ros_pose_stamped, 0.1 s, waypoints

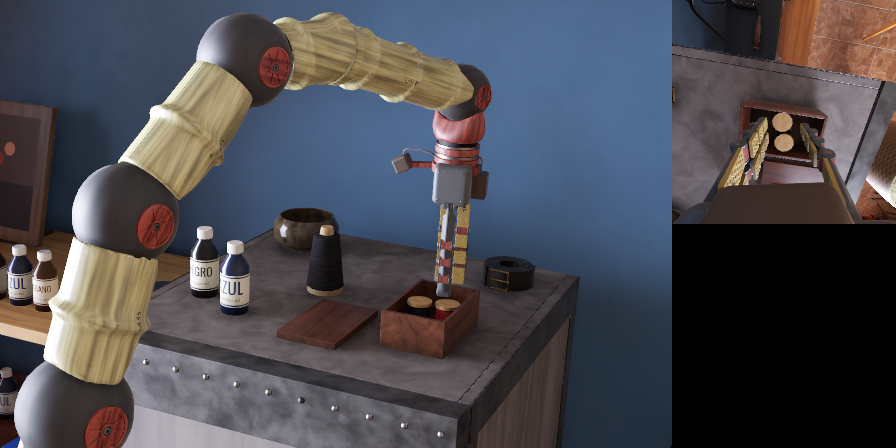R 647 -214 101, 1 1 -100, -98 -20 -1, 52. Camera -861 -720 651, 87 40 -29, 43 -90 4
pose: {position: {x: 0.6472, y: -0.2144, z: 0.1006}, orientation: {x: -0.775, y: 0.632, z: 0.001, w: 0.006}}
gripper: {position: 0.0525}

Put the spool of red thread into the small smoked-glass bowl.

pose: {position: {x: 0.6483, y: -0.2148, z: 0.0981}, orientation: {x: -0.779, y: 0.627, z: -0.002, w: 0.003}}
